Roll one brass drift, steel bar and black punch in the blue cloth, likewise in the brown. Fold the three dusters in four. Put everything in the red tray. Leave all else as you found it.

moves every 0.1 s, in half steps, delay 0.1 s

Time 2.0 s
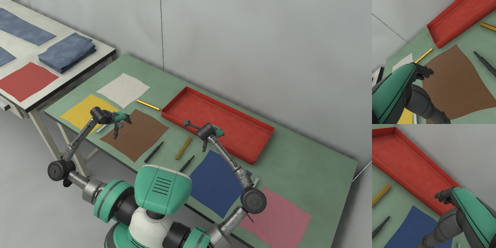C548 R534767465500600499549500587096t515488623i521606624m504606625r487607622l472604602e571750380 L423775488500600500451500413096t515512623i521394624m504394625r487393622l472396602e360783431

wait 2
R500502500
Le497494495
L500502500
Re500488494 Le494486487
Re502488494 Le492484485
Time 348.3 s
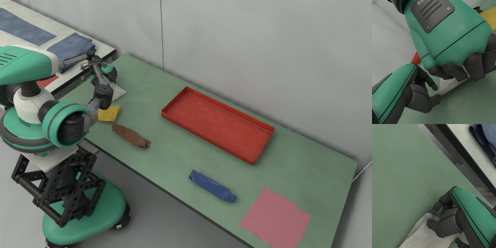C548 R369806594540591487427540556008t515531624i516564626m506543572r490540563l479540557e400740512 L384806616538592488425538555008t515469624i516437625m506456570r490459563l478460556e304751572

Rt500499500 L497500501t500501500l500500502
Ri500498500m500500501 Li500502500m500500502r500500502
Rt500501500l500500501 Lt500499500m500500502r500500502
Lm500500502r500501501l500501501
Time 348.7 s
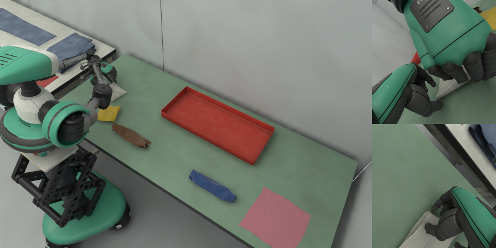C548 R368805595540591487427540556016t515525624i515569625m506543574r490541566l479540558e399740513 L383806616538592488425538555017t515475624i515431625m506456572r490459565l478460558e304751572

Lm500500502
R500498500l500500501 L501498498
R500486500 L500490500
R500472500 L498482499l501500500
R501458498e516478503 L497472501
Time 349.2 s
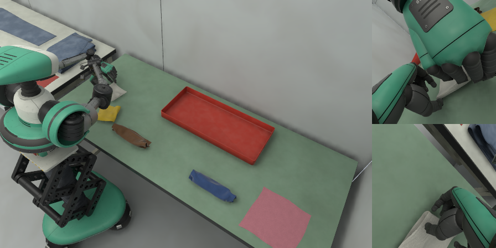C548 R368804595540591487427539556016t515525625i515569625m506543574r490541566l478539560e399739513 L383804616538592488425538555016t515475624i515432625m506457574r490460566l478461559e303751572

R501452498e522470503 L496466501
R501452496504502508500e537476498 L495460503502500501500
R504456493508504513500e553490488 L493462502503500503500
R506458487511504516500e563490481 L490462503504498506500
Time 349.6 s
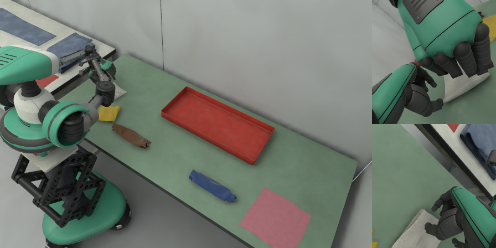C548 R368795594537592489427536557016t515525625i515569625m506543574r490541566l478540560e404735513 L382798617537592489425537555016t515475624i515432625m506457574r490460566l479461559e300750573

R509462480511502516500e568486479 L487466500505496510500
R509466473509502516500e568490472 L484466499507496511500e463480509
R511472468509502518500 L479468499507496511500
R512476464509504518500 L475468500505496510500
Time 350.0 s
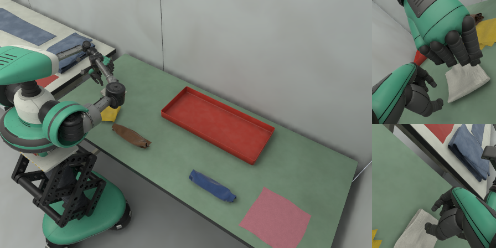C548 R369788590526596496424523561016t515525625i515569625m506543574r490541566l478540560e418733508 L380791617531595494421529554016t515475624i515432625m506457574r490460566l479461559e293747575

R515482463509504516500 L475470498505496510500
R511488468508502513500 L477476499506496508500
R506494475505502510500 L482484498504498506500
R503498486 L489492501
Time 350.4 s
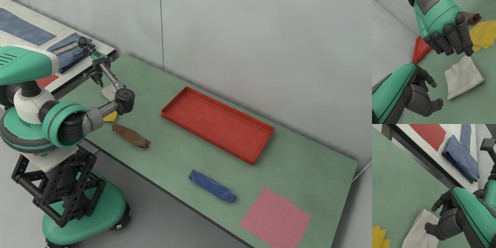C548 R371785584516599502424511564016t515525625i515569625m506543574r490541566l478540560e429735500 L375786617525597499418522553016t515475624i515432625m506457574r490460566l479461559e286743576

hold
hold
hold
B499500500
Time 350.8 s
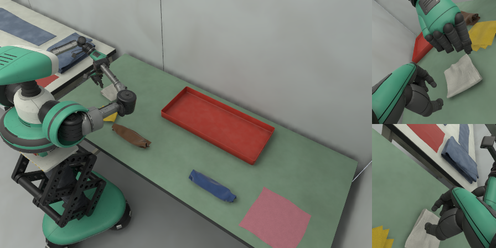C548 R371785583514599502424510564016t515525625i515569625m506543574r490541566l478540560e431736498 L374785618525597499418521553016t515475624i515432625m506457574r490460566l479461559e285743576

R501498498 B490500500
B475500500
B460500499
B452500499
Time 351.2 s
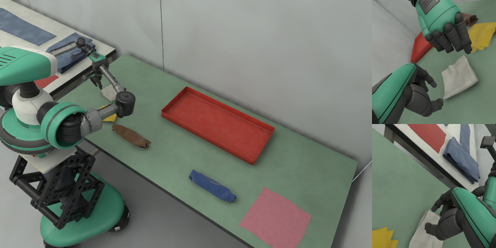C548 R369786579514599501424510564016t515525625i515569625m506543574r490541566l478540560e429736495 L371786614524597498418522553016t515475624i515432625m506457574r490460566l479461559e283743572

L493490489 B452500500
B462500500
B479500500
hold
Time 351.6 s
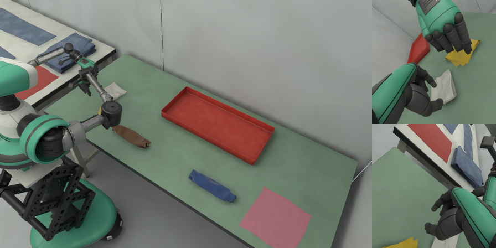C548 R357784562515599502424510564016t515525625i515569625m506543574r490541566l478540560e419736480 L359784596525597500418522554016t515475624i515432625m506457574r490460566l479461559e272743557

hold
hold
hold
hold
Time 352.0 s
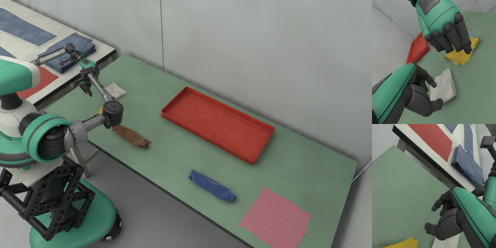C548 R359785564514599501424510564016t515525625i515569625m506543574r490541566l478540560e418736479 L361786599525597498418522553016t515475624i515432625m506457574r490460566l479461559e272743556

hold
hold
hold
hold
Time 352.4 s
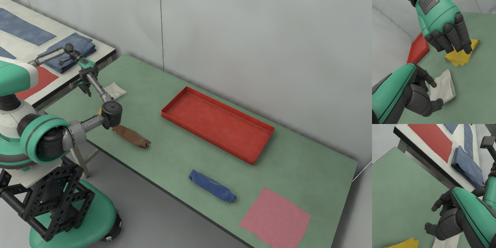C548 R358785563514599501424510564016t515525625i515569625m506543574r490541566l478540560e418736478 L360785598525597499418522553016t515475624i515432625m506457574r490460566l479461559e271743556

hold
R502498494500504500500t500505500i500497500 L497498497500496500500
R503500491499508502500i500496500 L493498496499490502500
R506500487499514502500t500504500i500496500 L490498492497482503500
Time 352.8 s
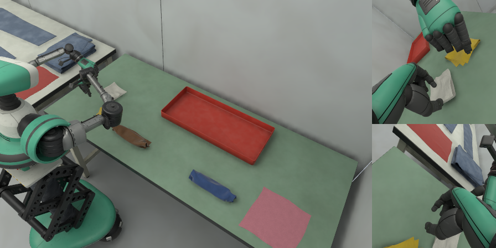C548 R358785562514599501425510566013t515527625i515567625m506543574r490541566l478540560e418736478 L360785597525597499417521552016t515475624i515432625m506457574r490460566l479461559e271743556

R510500484501518504500t500504499i500497499 L486498491496476505500
R513502479501524504500t501512497i502489497m500500498r500500498l501500498 L481498487496470507500
R515504474498528506500t500502500i500499500m500501500r500499500l501500500 L478500484496466507500
R513506473498528506500t501506498i501494499m500500499r500500499l500500499 L479498482494464506500
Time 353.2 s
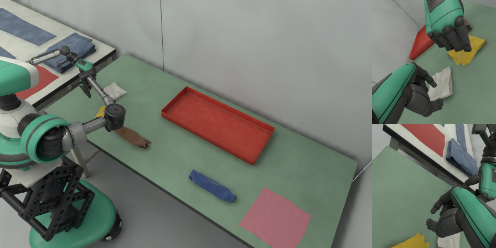C548 R360785559511599499435508575000t516536623i516559624m506543573r490541565l479540559e422737475 L357785596521598501408519535016t515475624i515432625m506457574r490460566l479461559e263742555

R515506474498528506500t499494502i499504502m500500501r500500501l500500501 L479500482494462506500
R515506474501530504500t499494501 L479498480496462507500
R515506474501530504500 L480500478496462507500
R513508475498530506500 L480498477494462506500
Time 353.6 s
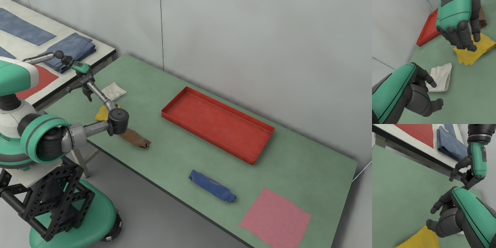C548 R363786553507600497452506587006t515532624i516562626m506543574r490540566l479539559e426738469 L352785592516599503402515510016t515475624i515432625m506457574r490460566l479461559e252740552

R515510475498530506500 L480500477494462506500
R515510475498530506500 L482500477494464506500
R513510475501530504500e513504479 L483500475496464507500
R512510477501530503500 L484500473496462507500
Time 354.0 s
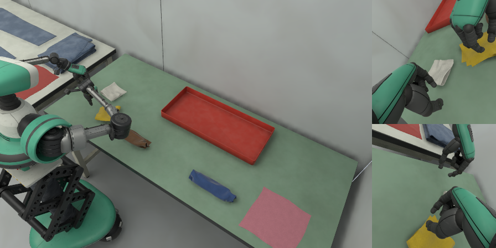C548 R366788548502600495471505596008t515530624i516563626m506543574r490540566l479539560e429740464 L348785588511599502402511483016t515475624i515432625m506457574r490460566l479461559e244736549

R512512477502530501500 L484500471496462507500
R512514477502530501500 L482502471496462505500
R512516477503530499500 L482502471496462505500
R512518477503528499500 L482502471496460505500
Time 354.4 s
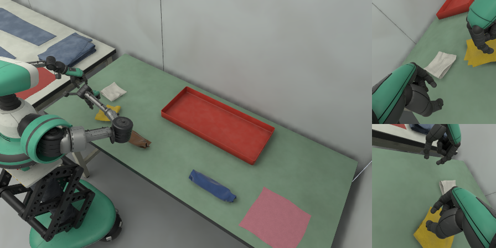C548 R368791543500600497492503600008t515530624i516563626m506543574r490540566l479539560e431742460 L344785582506600502410507458016t515475624i515432625m506457574r490460566l479461559e239733546

R510518476503528499500 L483502469496460505500
R510520476502530501500 L481502468496462505500
R510522478502530501500 L481502468496462505500
R509520480503526499500 L484502471496466505500e499494502
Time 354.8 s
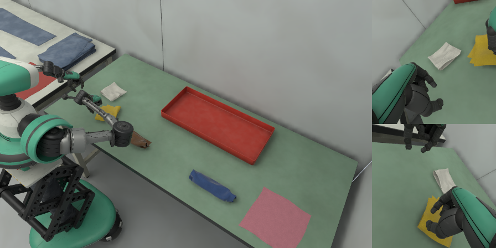C548 R370795539500600499513501599008t515530624i516563626m506543574r490540566l479539560e431746457 L341785576503600501424503435016t515475624i515432625m506457574r490460566l479461559e237732544

R510518484503522499500 L487502475496472505500e505498504
R506514489500516500500 L489500482499480504500
R504510493500512500500 L492502485499486502500
R501504496 L496500492499492502500
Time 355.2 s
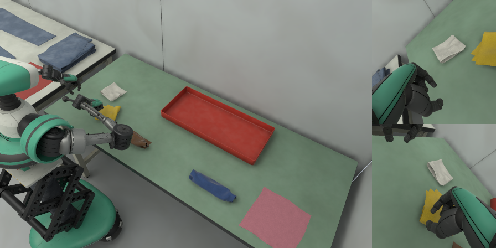C548 R372798536500600500527500596008t515530624i516563626m506543574r490540566l479539560e431749455 L338786571500600500437500422016t515475624i515432625m506457574r490460566l479461559e237731545

L499500497
hold
hold
R501504498
R501510498
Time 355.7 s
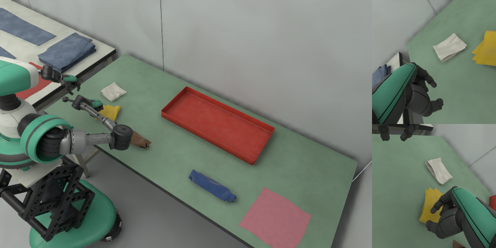C548 R372799536500600500528500596008t515530624i516563626m506543574r490540566l479539560e431750455 L338786570500600500439500421016t515475624i515432625m506457574r490460566l479461559e237732545

R501518496
R503522497
R503526497500498500500
R503526497e501502496
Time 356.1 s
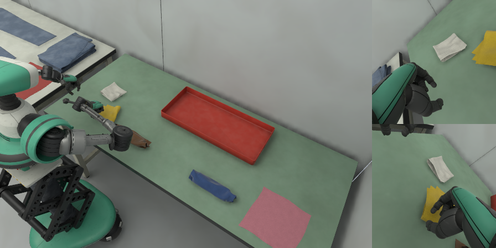C548 R372802535500600500528500596008t515530624i516563626m506543574r490540566l479539560e430751454 L338786570500600500439500421016t515475624i515432625m506457574r490460566l479461559e237732545

R501526496
R503524497498498499500
R503520497
R503514499
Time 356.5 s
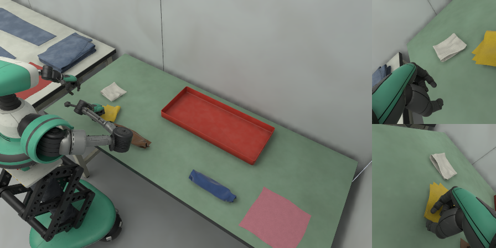C548 R373807534500600499527500596008t515530624i516563626m506543574r490540566l479539560e430752453 L338786570500600500439500421016t515475624i515432625m506457574r490460566l479461559e237732545

R501508498
hold
Ri499501500
Ri499502500
